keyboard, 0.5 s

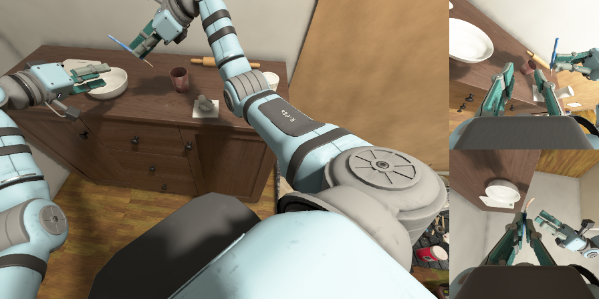R -230 275 516, -81 59 1, 2 4 -100, 5. L -331 305 452, 35 36 86, 76 -65 -4, 40. Camera 496, 0 82 57, 100 0 0

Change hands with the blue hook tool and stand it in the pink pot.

R> x4 L> d34 r52 w45 i12 q1 l8
